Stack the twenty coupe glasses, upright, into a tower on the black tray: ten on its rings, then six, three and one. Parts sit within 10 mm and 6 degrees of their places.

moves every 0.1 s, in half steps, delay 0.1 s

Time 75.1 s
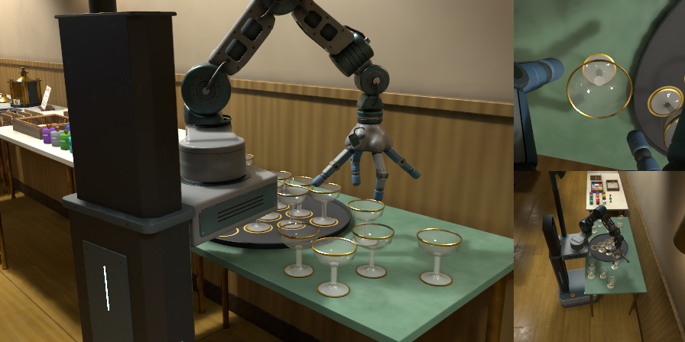C515 R564601563500600500477500597105t500438657i630500632m500562657r370500632e511487561

R500502500
R500518500500502500500
R500536500
R500544500
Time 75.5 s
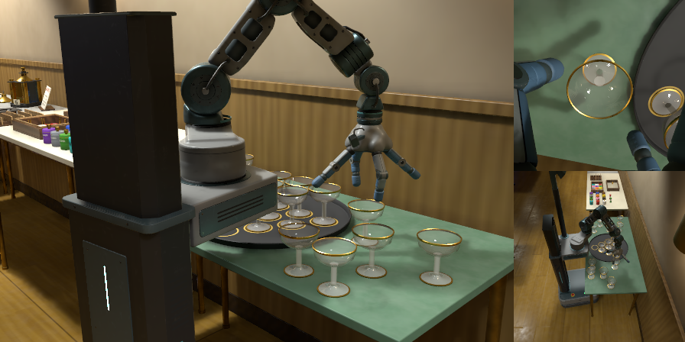C515 R564603563500600500478500598105t500438657i630500632m500562657r370500632e513489561

R500542500
R498532499
R500520500
R500510500
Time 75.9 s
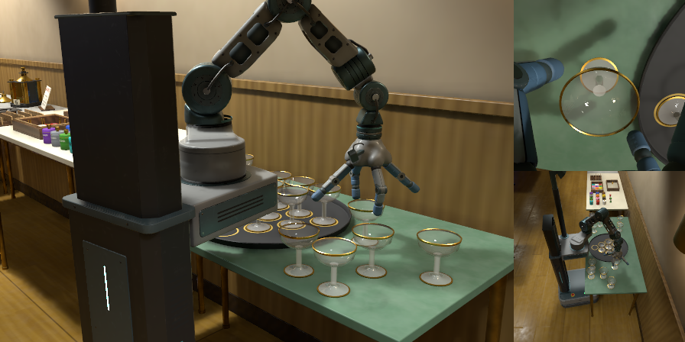C515 R564611563500600500478500598105t500438657i630500632m500562657r370500632e517492561

hold
hold
hold
Rt500510501m500492500
hold
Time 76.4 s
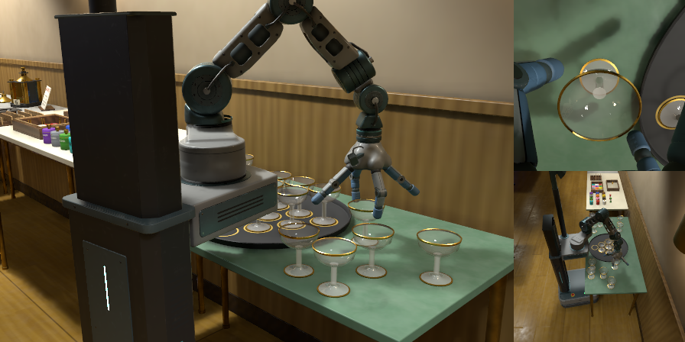C515 R564612563500600500478500598105t500438657i630500632m500562657r370500632e517492561

Rt500509500m500492500
Rm500493500
Rm500494500
Rt500502500m500494500
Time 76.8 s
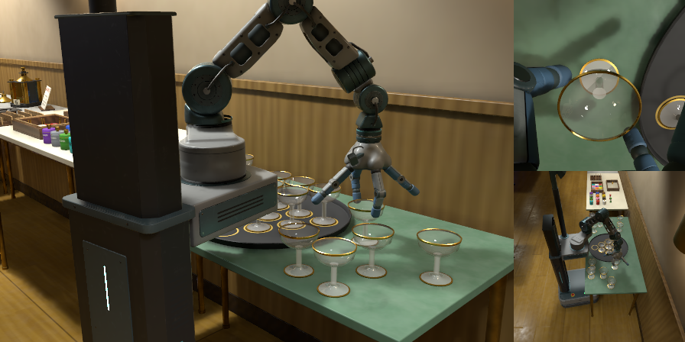C515 R564612563500600500478500598086t500448658i630500632m500553658r370500632e517492561

Rm500493499
Rt500504499m500492499
Rt500505499
Rt500506499m500492499
hold
Rt500506499
R500498500
R500490500
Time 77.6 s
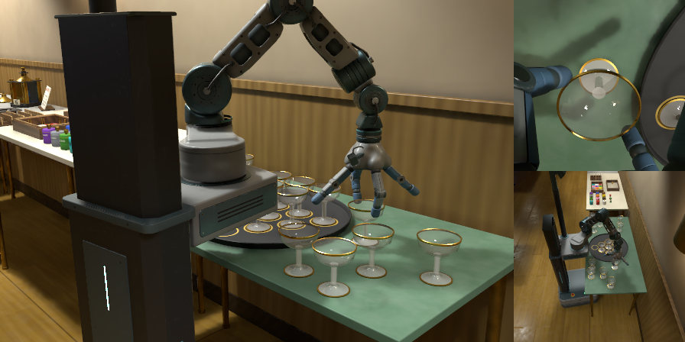C515 R564612563500600500478500598084t500448657i630500632m500551658r370500632e517492561

R497478501
R494458504
R489440511
R476424520
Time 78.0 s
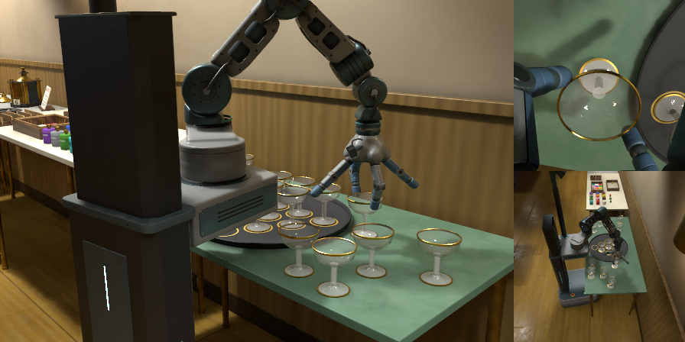C515 R563604564500600500478500598084t500448657i630500632m500551658r370500632e512488562

R462418532500502500500
R452418541500506500500
R445422546499508502500
R438436554499512502500
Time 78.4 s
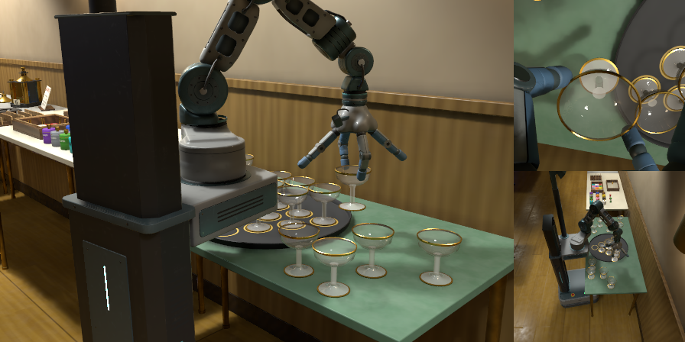C515 R554587572501600500481500598084t500448657i630500632m500551658r370500632e495479563

R429450559501514503500
R424470566501516503500
R421486568499516502500
R418496569500518500500
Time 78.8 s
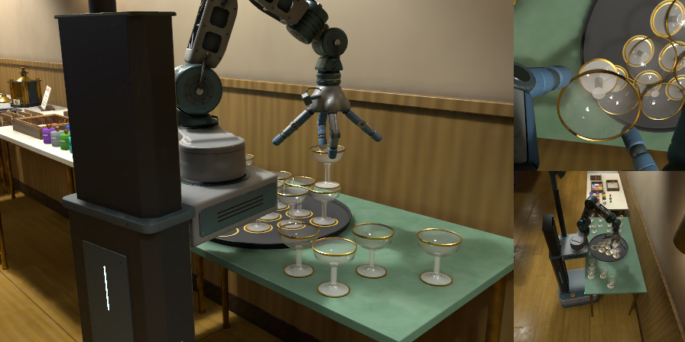C515 R538580586500600499493501600084t500448657i630500632m500551658r370500632e481476565

R418498569502518501500
R419500568502518501500
R421500568499516502500
R419500568500516500500e460504507
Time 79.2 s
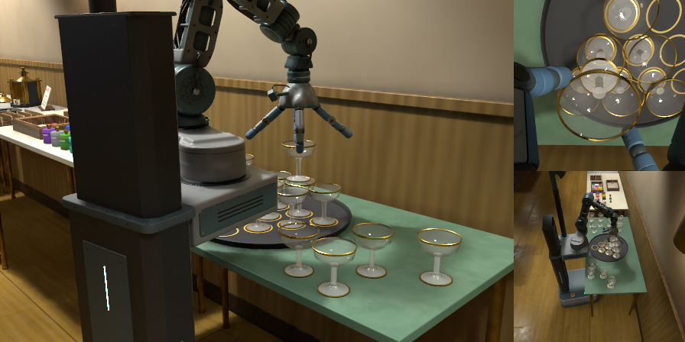C515 R521580600500600499506501600084t500448657i630500632m500551658r370500632e471475566

R419498568502518501500e462508508
R417498567502518501500
R421500568502516501500
R426504566502514501500
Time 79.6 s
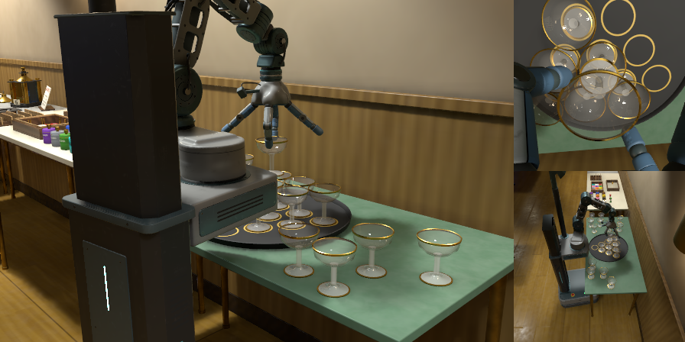C515 R504580615500600500519500598084t500448657i630500632m500551658r370500632e464476568

R429506559500512500500
R442508549500508500500
R455512539502504501500
R472510525
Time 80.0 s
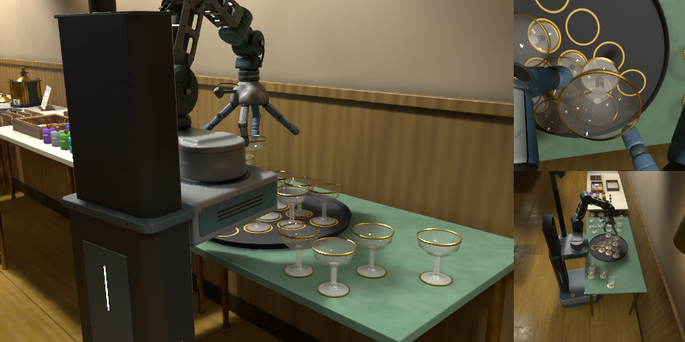C515 R491582626501600499526500597083t500448657i630500632m500551658r370500632e460478573

R483506514
R493502506
R497500501
hold
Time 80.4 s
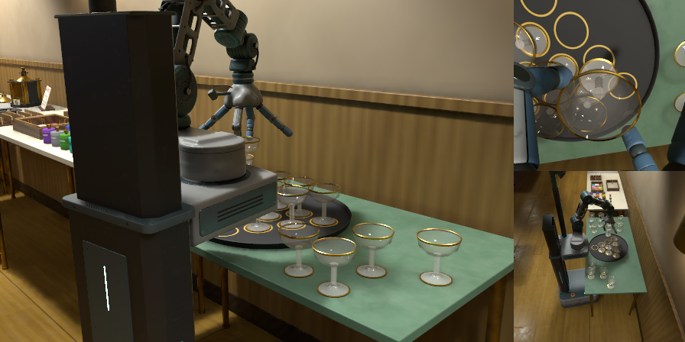C515 R489583628500600500526500597084t500448657i630500632m500551658r370500632e460478574

hold
R500514500
R500530500
R499542502
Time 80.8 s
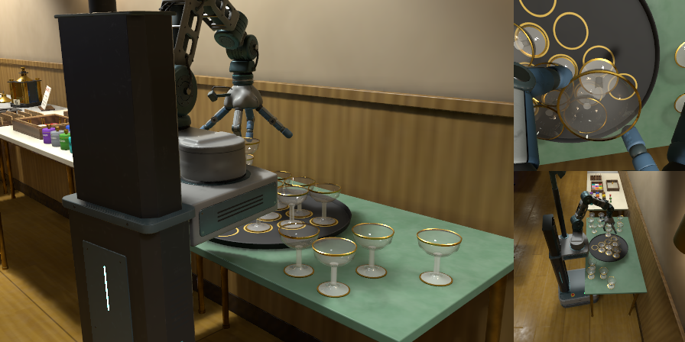C515 R488586628500600500526500597083t500449657i630500632m500551658r370500632e461479575

R500550500
R500572500
R500590500e521538544
R500580500
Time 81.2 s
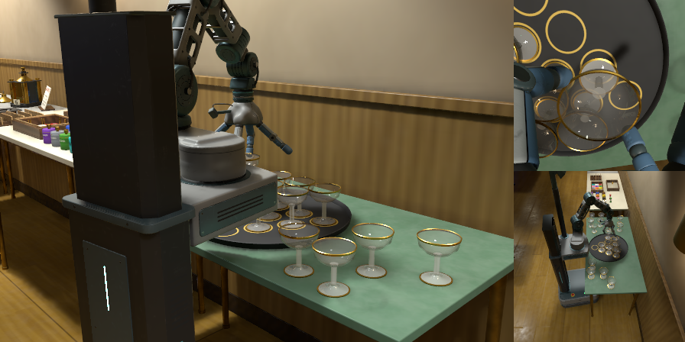C515 R488601628500600500526500597084t500449657i630500632m500551658r370500632e464485583

R501556498
R501534498
R500522500
R500514500
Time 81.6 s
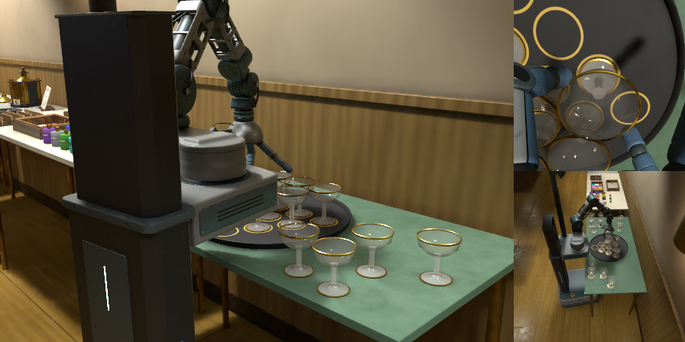C515 R488610628500600500526500597084t500449657i630500632m500551658r370500632e467489587

hold
R501502498
hold
R500500500
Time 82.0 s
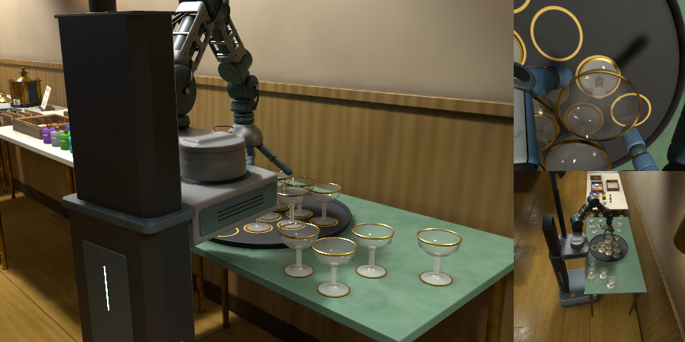C515 R488611628500600500526500597083t500449657i630500632m500551658r370500632e467489588

hold
Rt500488500m500508500
Rt500487500
Rt500487500
R500502500t500494500m500508500
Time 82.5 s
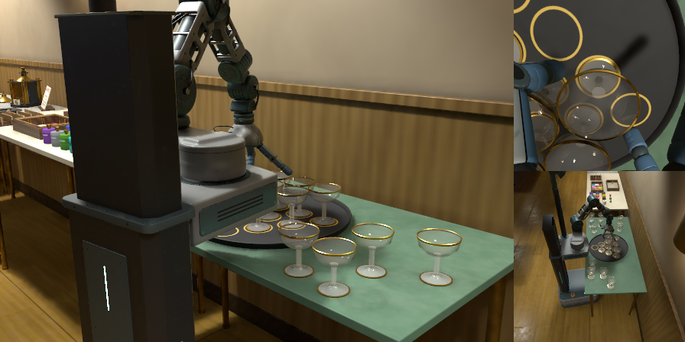C515 R488611628500600500526500597102t500436657i630500632m500558658r370500632e467489588

Rt500501500m500505500
hold
Rt500503500m500501500
hold
hold
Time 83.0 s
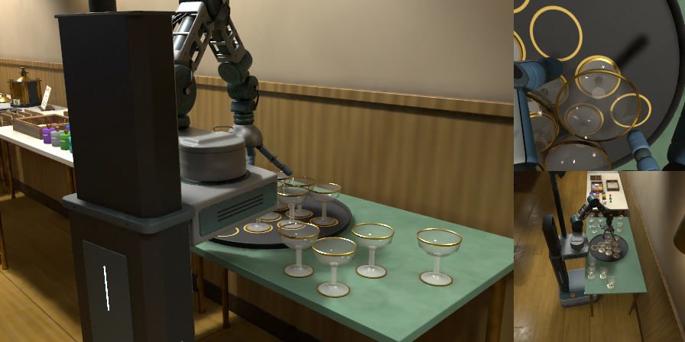C515 R488611628500600500526500597105t500437657i630500632m500562658r370500632e467490588

hold
R501486498
R502472496
R507456490
R516446478
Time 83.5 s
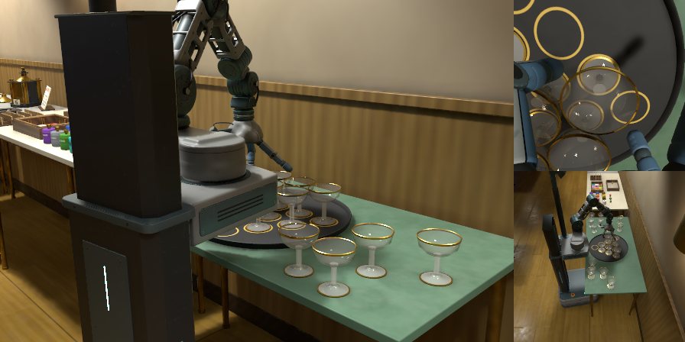C515 R489606627500600500526500597105t500437657i630500632m500562658r370500632e466486585

R533452453
R548468429499502502500
R556482415
R557488411498502499500
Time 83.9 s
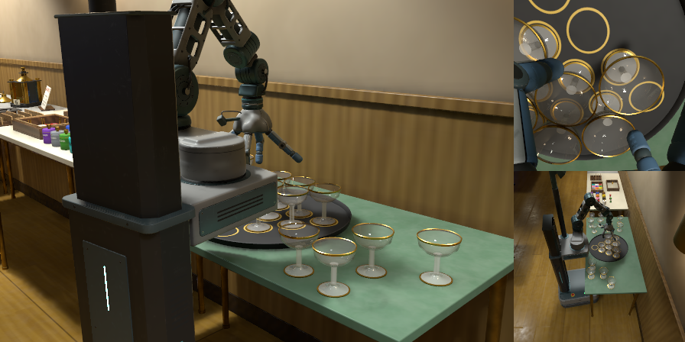C515 R498598614500600501526499596105t500438657i630500632m500562658r370500632e468480575

R558490410498502499500e512488457
R560490410
R560492410498502499500
R562494411498504499500
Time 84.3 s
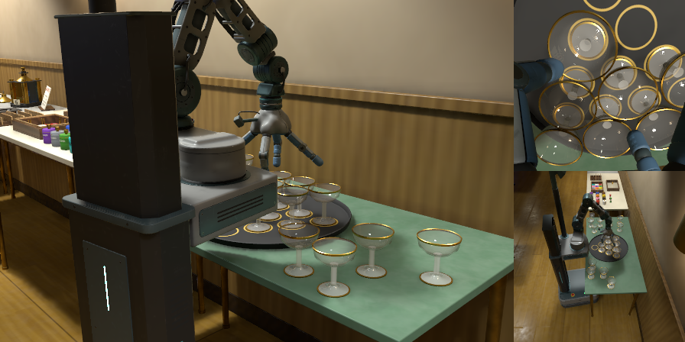C515 R510596595500600500527500596105t500438657i630500632m500562658r370500632e471478566

R560496410
R560496410
R560498410500502500500
R561500409
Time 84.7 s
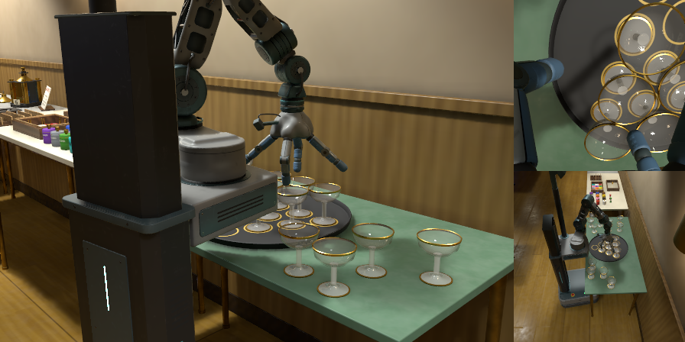C515 R523595576500600501529499596105t500438657i630500632m500562658r370500632e477476561

R561502409498504499500
R560502410e542508479
R560504410e546514474
R560506410498502499500
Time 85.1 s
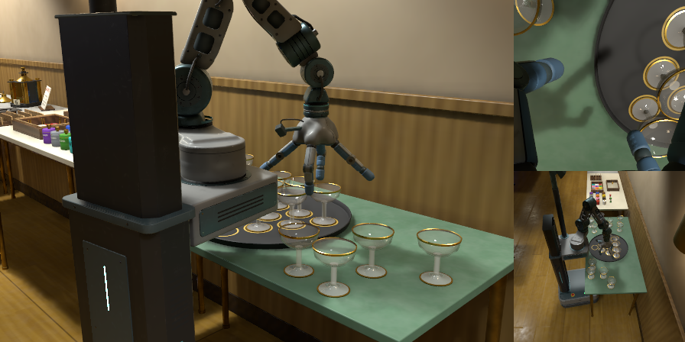C515 R536596557500600500530500595105t500438657i630500632m500562658r370500632e486478556

R560508410
R560508410500502500500
R558510410500502500500
R558512410498504499500
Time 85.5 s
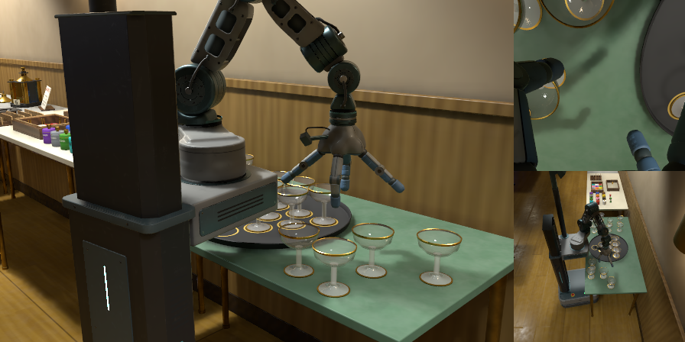C515 R548598537499600501531500595105t500438657i630500632m500562658r370500632e499482550

R555512417
R548510427
R535508448
R522506468
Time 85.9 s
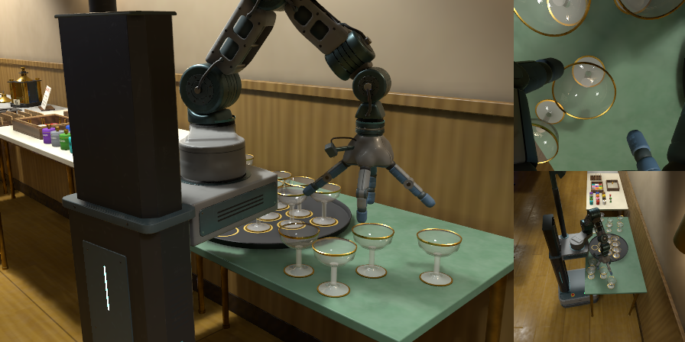C515 R558600522499600500533500595105t500438657i630500632m500562658r370500632e510486543

R511502485
hold
hold
hold
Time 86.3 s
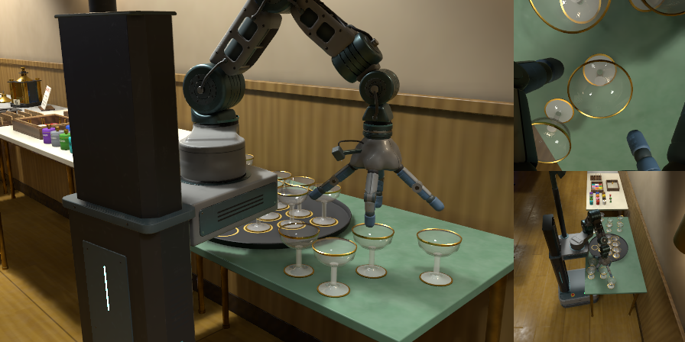C515 R559600520500600500533500595105t500438657i630500632m500562658r370500632e511486542

R499518502
R499538502
R500546500
R500542500
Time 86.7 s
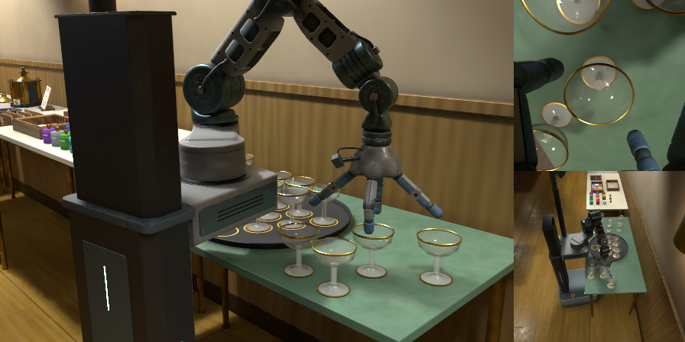C515 R559607520499600500533500594105t500438657i630500632m500562658r370500632e514489541

R500532500e509522493
R500520500
R500508500
R500502500
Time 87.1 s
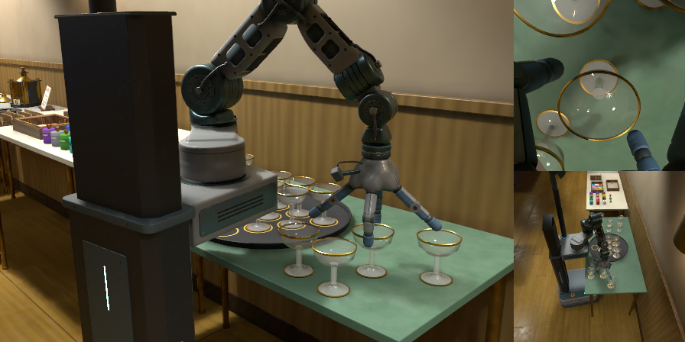C515 R559612520500600500533500594105t500438657i630500632m500562658r370500632e516492540

hold
hold
R500500500t500511500m500492500
hold
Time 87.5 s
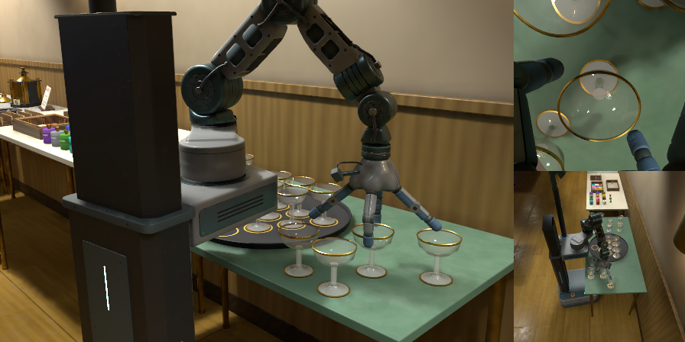C515 R559612520500600500533500594101t500440657i630500632m500561658r370500632e516492540

Rm500492500
Rm500492499
Rm500493499
Rm500494500
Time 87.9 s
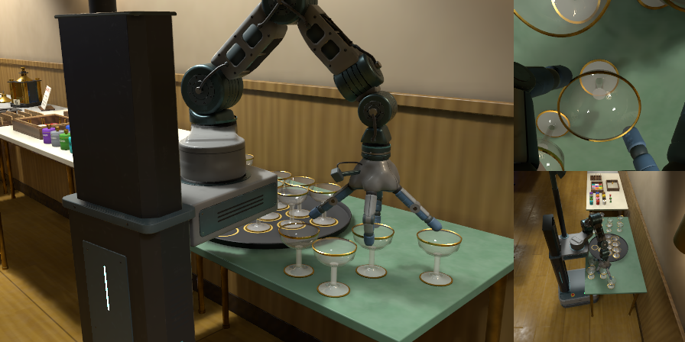C515 R559612520500600500533500594084t500448657i630500632m500552657r370500632e516492540

Rm500494500
hold
Rt500502501m500494500
Rt500503501m500493500
Rt500505500m500492499
hold
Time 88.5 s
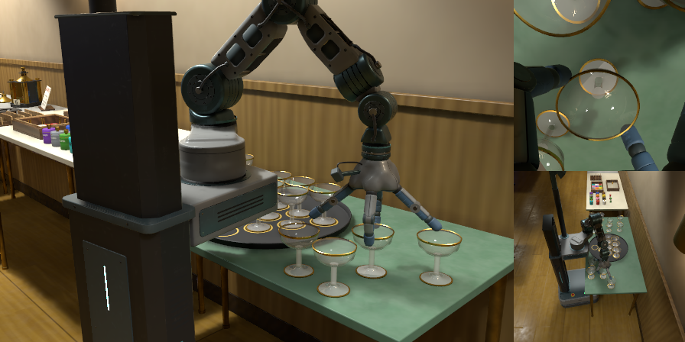C515 R559612520500600500533501594082t500448658i630500632m500549658r370500632e516492540

R500498500
R499490502
R498478504
R495460511
R490446524
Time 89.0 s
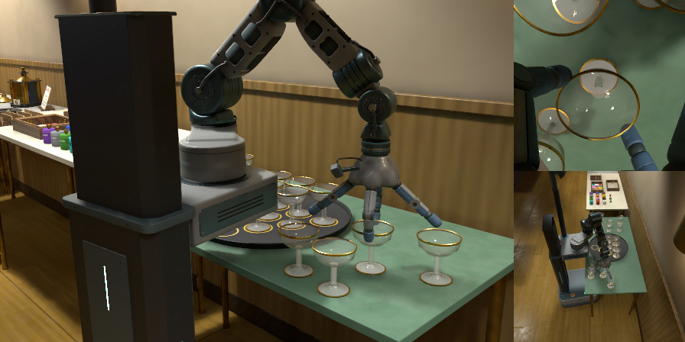C515 R559607521500600500533500594082t500448658i630500632m500549658r370500632e513490542

R477440549500504500500
R466446570500508500500
R458454584502512501500
R455460590502516501500
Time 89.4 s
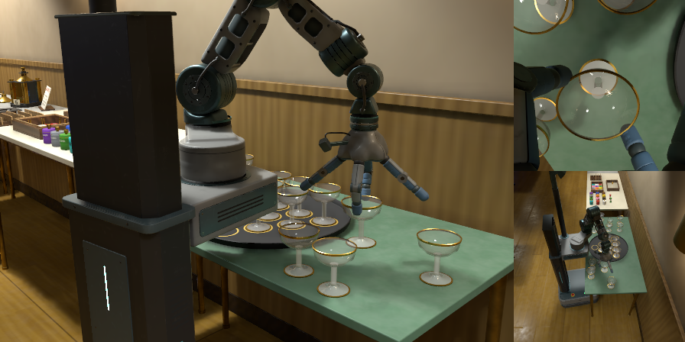C515 R552596535500600500538500593082t500448658i630500632m500549658r370500632e501482549

R454462593500520500500
R454462593500524500500
R454462593502524501500
R454462591502522501500
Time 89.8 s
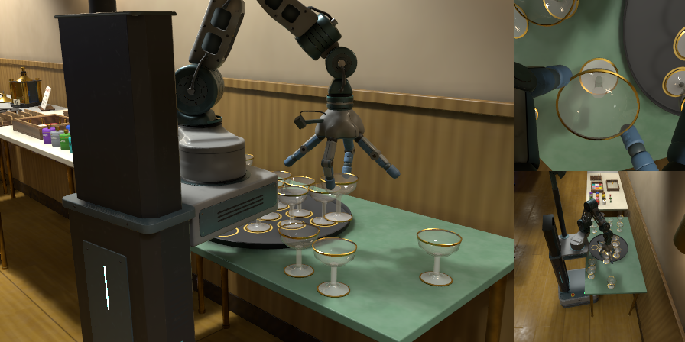C515 R543588554501600499552500585082t500448658i630500632m500549658r370500632e487477557

R454464591501522503500
R454466593501524503500
R455472596502524501500
R455478596502524501500
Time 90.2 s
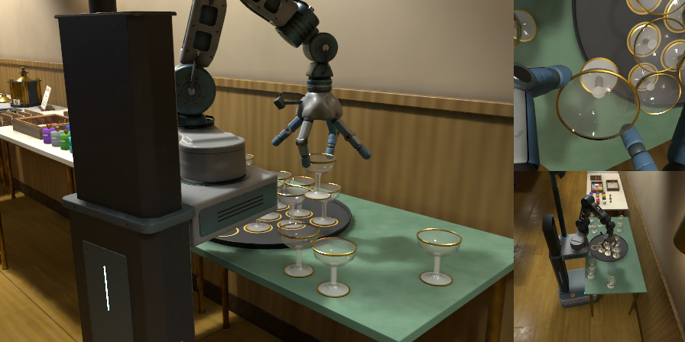C515 R533581574500600499566500575082t500448658i630500632m500549658r370500632e475474560

R452488597502524501500
R452496597502524501500
R451498599502524501500
R453498600502526501500
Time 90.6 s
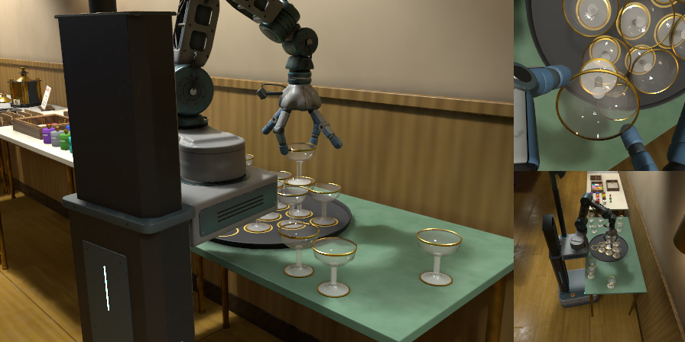C515 R523579595500600500579500562082t500448658i630500632m500549658r370500632e471475564

R454500598500526500500
R452500597500524500500
R451500599502524501500e491518535
R451500599503524499500
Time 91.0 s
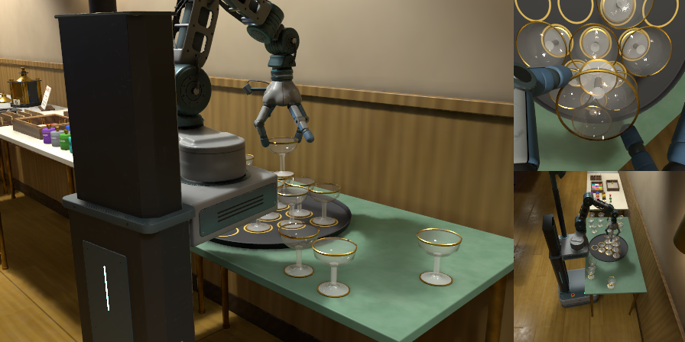C515 R512580616500600499589500546082t500448658i630500632m500549658r370500632e470477572

R452498597503524499500
R454500598502524501500
R455502594502520501500
R457506586502514501500
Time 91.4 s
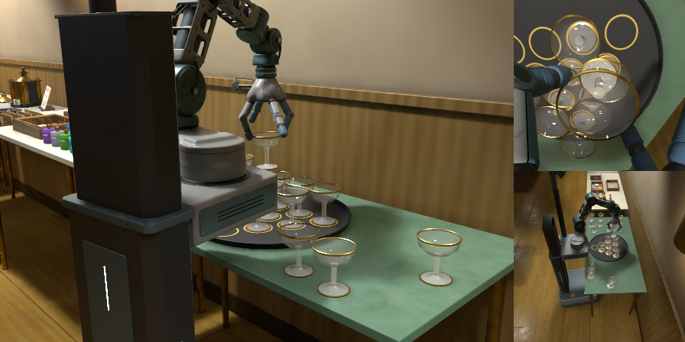C515 R502580636500600499595500530082t500448658i630500632m500549658r370500632e469482582

R465510572502510501500
R475512554
R485510535
R491506522
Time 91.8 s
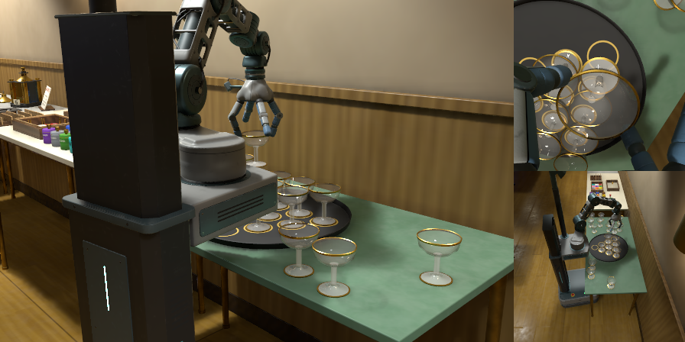C515 R496582649500600499597500526082t500448658i630500632m500549658r370500632e469486590

hold
R499500502
hold
hold
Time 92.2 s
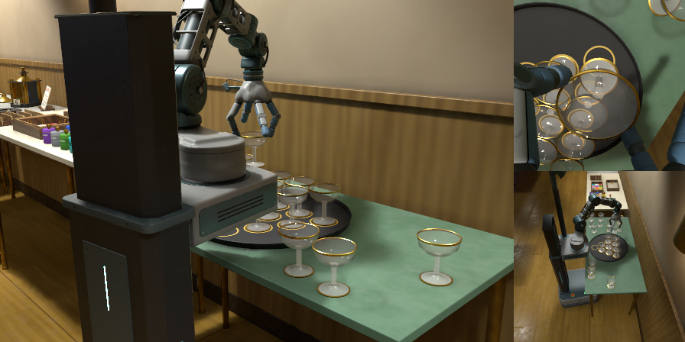C515 R495583650500600500597500526082t500448658i630500632m500549658r370500632e469487591

R502514501
R504530502
R503542499
R503548499
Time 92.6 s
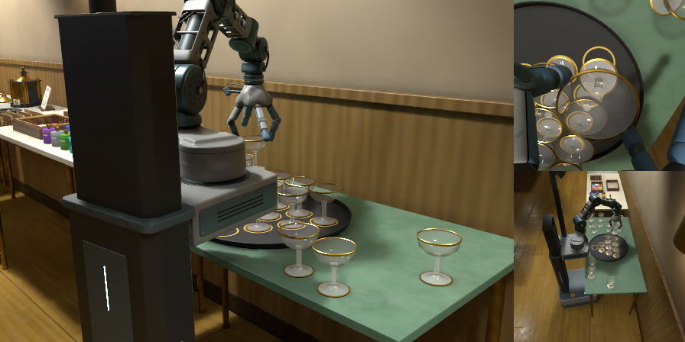C515 R496588650500600500597500526082t500448658i630500632m500549658r370500632e470488593

R501570498e508530523
R500590500e509542530
R499582502
R500558500
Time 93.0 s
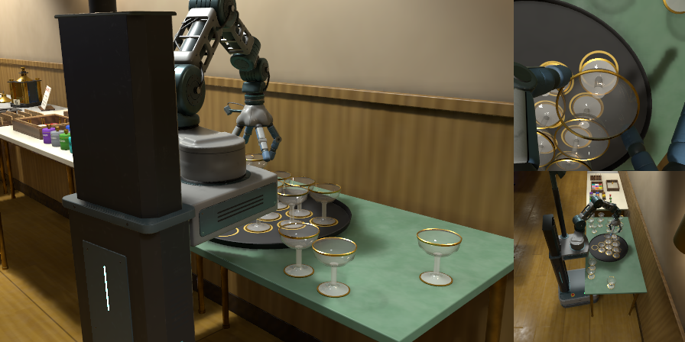C515 R496605650500600499597500526082t500448658i630500632m500549658r370500632e472496598

R501534498
R499522497
R500512500
R500506500
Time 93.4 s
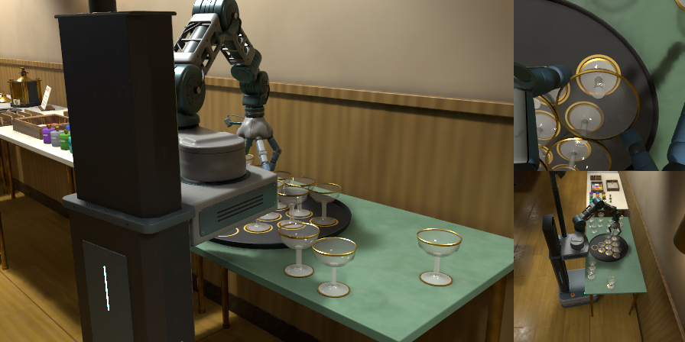C515 R496611650500600500597500526082t500448658i630500632m500549658r370500632e473498600

R500502500
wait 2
Rt500487500m500508500
hold
Rt500486500m500508500
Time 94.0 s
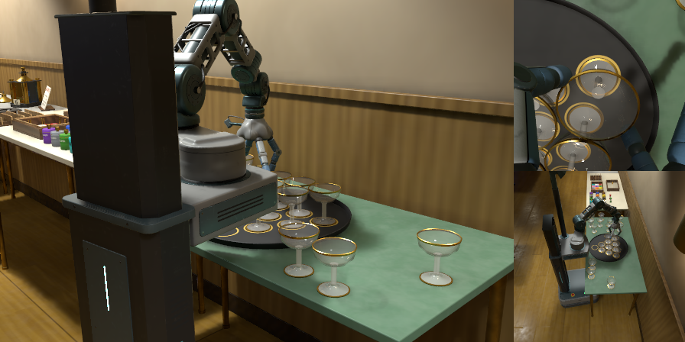C515 R496611650500600500597500526090t500442658i630500632m500552658r370500632e473499600

Rt500496499m500508500
Rt500501500m500507500
Rt500504500
Rt500503500
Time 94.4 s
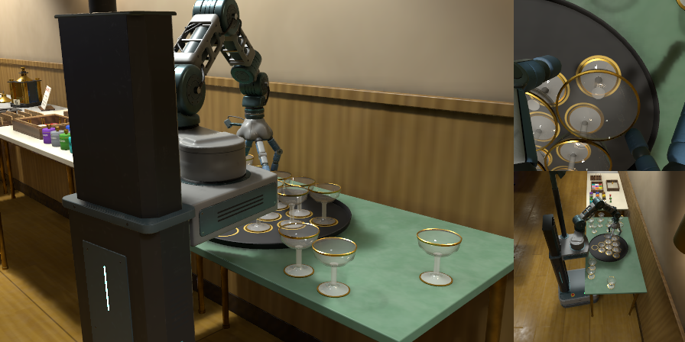C515 R496611650500600500597500526106t500435658i630500632m500561658r370500632e473499600

Rm500501499
hold
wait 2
R502488501
R503472497
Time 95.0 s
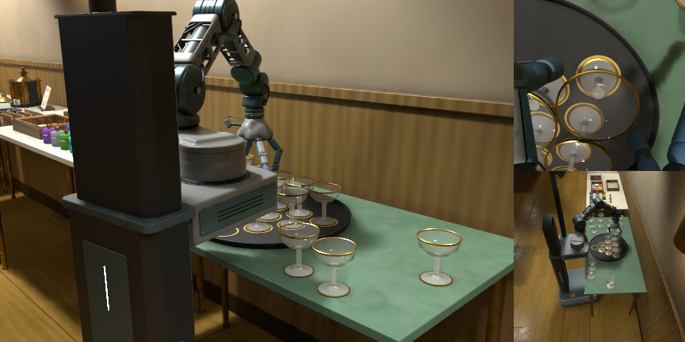C515 R496610650500600500597500526106t500438658i630500632m500562657r370500632e473498600

R507454488
R517446475
R535456450
R552472424500500500500
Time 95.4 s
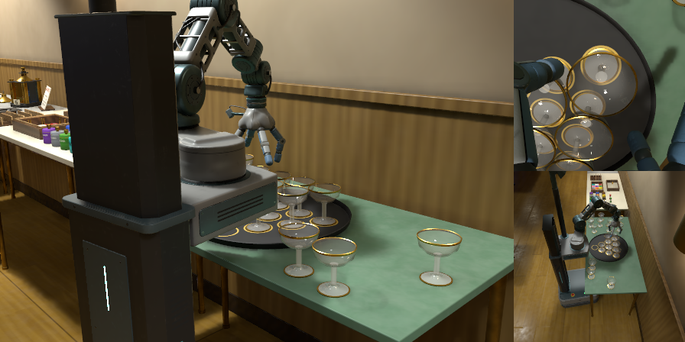C515 R500600645500600500597500526106t500438658i630500632m500562657r370500632e473491594

R561484413
R563488409500498500500
R563492407e519482451
R563492407498498499500
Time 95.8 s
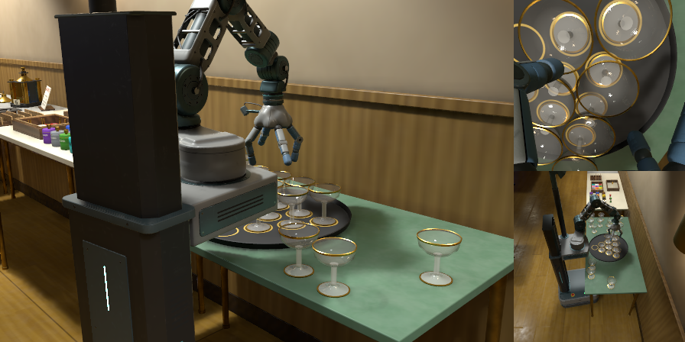C515 R513598626500600501596500527106t500438658i630500632m500562657r370500632e477485583

R562492407498496499500
R565494408
R563496407497498501500
R563494409497498501500
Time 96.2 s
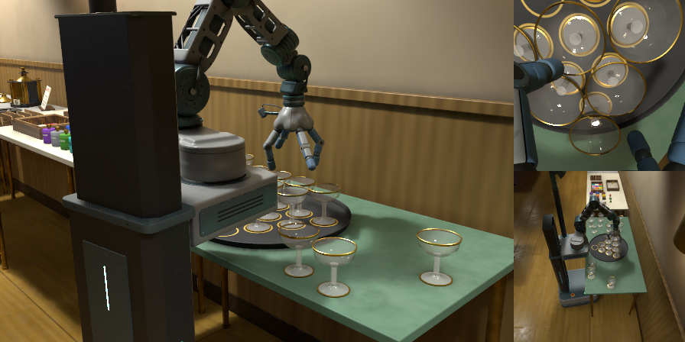C515 R526596606500600501596500530106t500438658i630500632m500562657r370500632e483482575

R563496409498496499500
R563498407
R563498407500498500500
R563498407500498500500
